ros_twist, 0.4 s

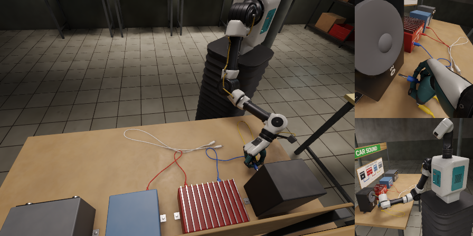R 437 -500 28, 40 -25 -88, -52 -85 0, 3, tips 18 34 106, 20 58 108, 6 46 62, -10 43 56, -22 42 51. Base. Camera 427 -1001 716, -47 48 -74, 69 73 3

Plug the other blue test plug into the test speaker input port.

twist: {linear: {x: -0.001, y: 0.001, z: 0.001}, angular: {x: 0.00, y: 0.00, z: 0.00}}
gripper: {position: 0.000}
thumb: {thumb_x: 0.000, thumb_y: -0.007, thumb_z: 0.005}
index: {index_x: -0.001, index_y: 0.005, index_z: 0.005}
middle: {middle_x: 0.000, middle_y: 0.000, middle_z: 0.000}
ring: {ring_x: 0.000, ring_y: 0.000, ring_z: 0.000}
little: {little_x: 0.000, little_y: 0.000, little_z: 0.000}
cmd_vel: {linear: {x: 0.000, y: 0.000}, angular: {z: 0.000}}
